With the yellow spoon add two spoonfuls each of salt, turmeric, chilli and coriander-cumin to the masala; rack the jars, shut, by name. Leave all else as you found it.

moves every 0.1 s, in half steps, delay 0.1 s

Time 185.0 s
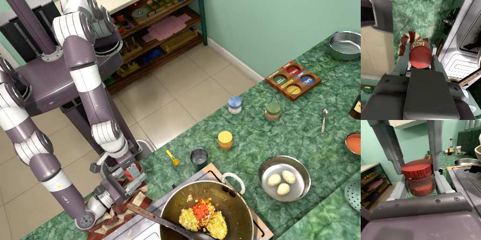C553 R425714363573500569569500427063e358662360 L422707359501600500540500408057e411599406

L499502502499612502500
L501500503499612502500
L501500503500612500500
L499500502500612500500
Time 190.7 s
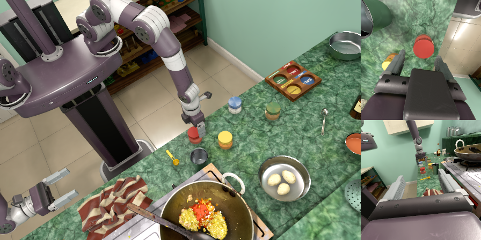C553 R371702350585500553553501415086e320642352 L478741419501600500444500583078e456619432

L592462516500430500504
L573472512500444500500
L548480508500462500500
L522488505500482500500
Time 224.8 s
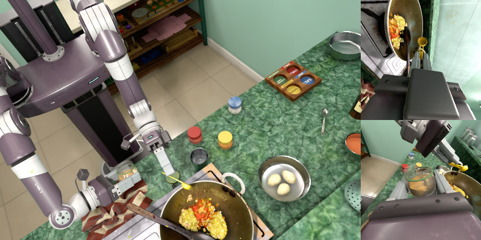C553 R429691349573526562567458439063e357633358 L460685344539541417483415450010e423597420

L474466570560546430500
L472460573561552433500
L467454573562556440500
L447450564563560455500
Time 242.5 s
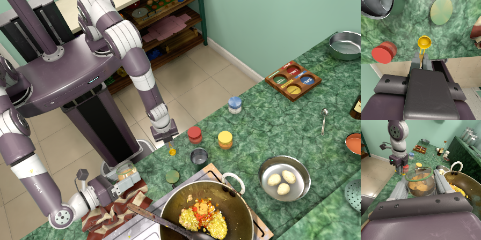C553 R429691349574526562567458439063e357633358 L452740404500600500402500479010e441614418

L595494563500538500500
L597498564501538498500
L595498563501538498500
L595498565501538498500
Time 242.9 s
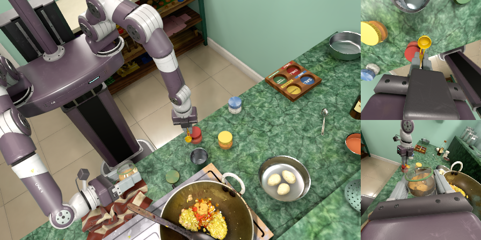C553 R429691349574527562567458439063e357633358 L470739416499600499400499504010e451615427

L595498565502540496500
L595500565502542496500
L594506562501546498500
L572536548501558498500
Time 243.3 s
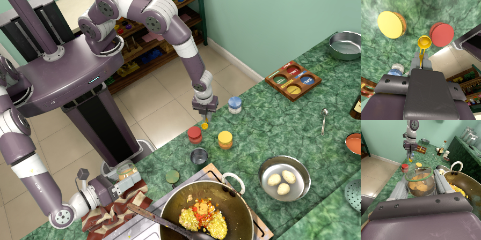C553 R429691349574527562567458439063e357633358 L493740431499600499408499538010e465619443

L546570532501566498500
L523584517502550496500
L506582506500528496500
L497560501499512497500
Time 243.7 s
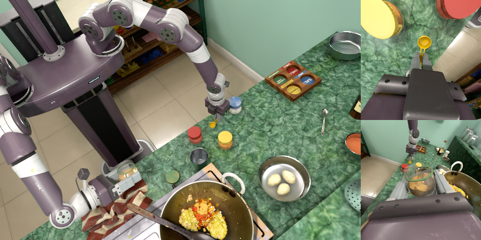C553 R429691349574527562567458439063e357633358 L499757435499600500427499569010e469637446

L497536501498502499518
L497516501
L497504501501500498500
hold
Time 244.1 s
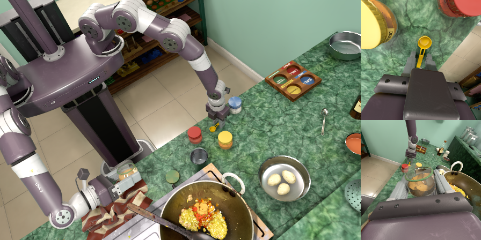C553 R429691349574527562567458439063e357633358 L499762436499600500428500569028e469642446

hold
hold
hold
hold
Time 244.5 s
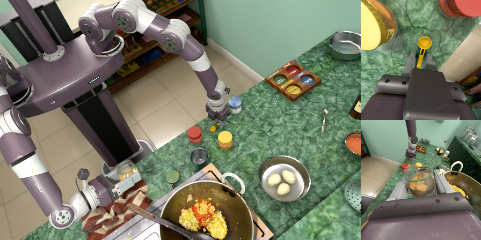C553 R429691349574527562567458439063e357633358 L499762435500600500428500569028e469642446

L497496501
hold
hold
hold
L496472500
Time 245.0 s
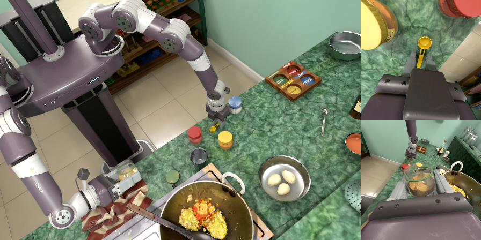C553 R429691349574527562567458439063e357633358 L499762435500600500428500569028e469642446

L496442500500494500500
L494416499500470500500
L486404492499444502500
L454426471499432502500
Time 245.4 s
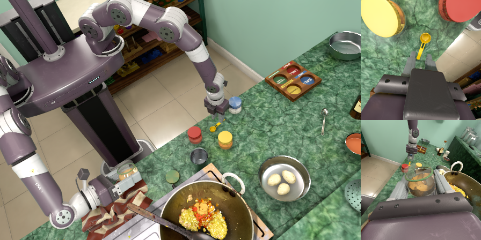C553 R429691349573527562567458439063e357633358 L499748435501600500418501557028e468631446

L424462447499430502500
L408488434499436502500
L404498430501442503500
L402500429501446503500
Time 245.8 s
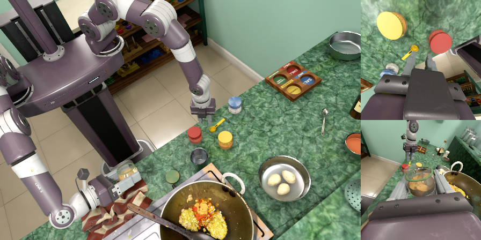C553 R429691349574527562567458439063e357633358 L481741421500600500400500506028e459618434

L402502429499448502540
L403502431497450501540
L404502430499450502540
L410502422499448502520
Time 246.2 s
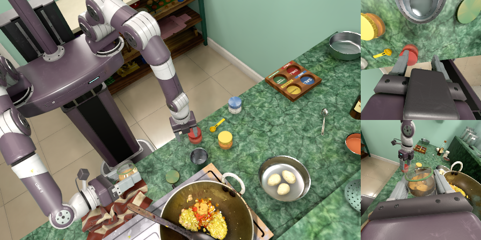C553 R429691349574527562567458439063e357633358 L463742407500600500404500472068e449617424

L422502412499444502500
L442502401499440502500
L461506395499436502500
L475520403497430501500
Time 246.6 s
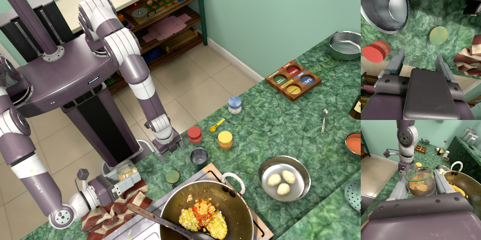C553 R429691349574526562567458439063e357633358 L448743384500600501429501430081e434621408

L486534422497430501500
L492542457497452501500
L496542486497478501500
L498526499497492501500
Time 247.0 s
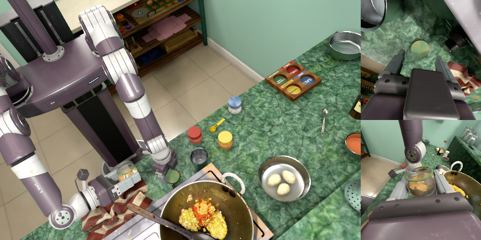C553 R429691349574526562567458439063e357633358 L447752373500600501458501409081e431633404

hold
hold
hold
hold
hold
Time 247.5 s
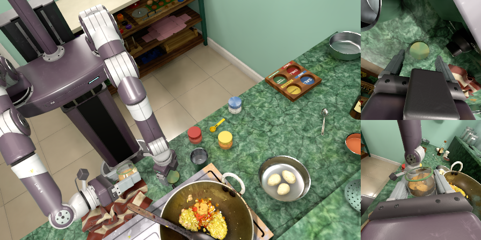C553 R429691349574526562567458439063e357633358 L447753373500600500459500409081e431634404

L501500503
hold
hold
hold
L500518504
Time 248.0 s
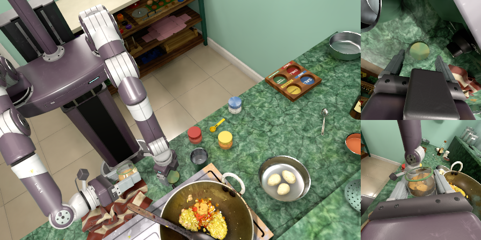C553 R429691349574526562567458439063e357633358 L447753373500600500459500409081e431634404

L502538505
L503542504
L503536504498498499500
L500520504
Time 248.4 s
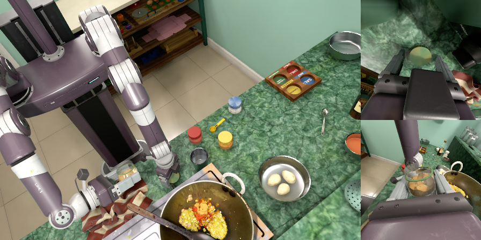C553 R429691349574526562567458439063e357633358 L447761374500600500459500409081e432641404

hold
L499498502
L499498502500500500468
hold
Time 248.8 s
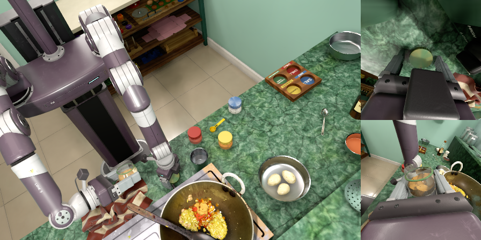C553 R429691349574526562567458439063e357633358 L447762374500600500460500408079e432643404

hold
hold
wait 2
R489504517509500500500 L499474502500500500490
R478512532519500503500 L501446503500496500500
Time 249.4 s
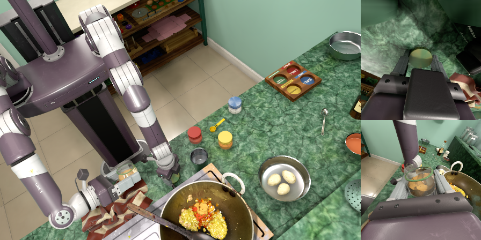C553 R429691349574526563567458439063e357634358 L447762374500600500460500408057e432641404

R473516538525500504500 L501420512500478500500
R473518538527500505500 L498402524500460500500
R478524536527500505500 L498390529502446501500
R485532533526500507500 L497390530502438501500
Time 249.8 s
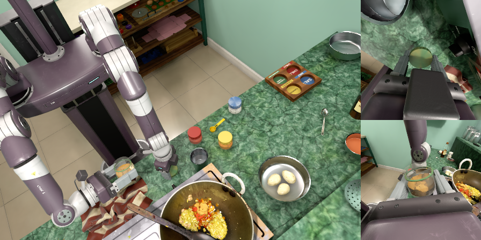C553 R423696356573517566568473432063e356638359 L447744377501600499480499402057e432621407

R497540526524500506500 L494390528502436501500
R507548520525500504500 L489390521501436503500
R511552517525502504500 L477394501503440504500
R512552516522502505500 L461400479504446502500
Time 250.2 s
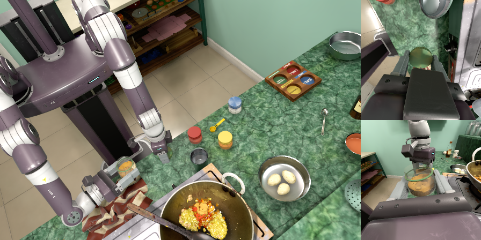C553 R423705361572506569570490429063e358652359 L446720381500600499527499404057e428599414

R512542511518502505500 L449406463502452501500
R507530508512502502500 L442412452500456500500
R503516506506502501500 L439416449501458503500
R501504503 L440420447501458503500
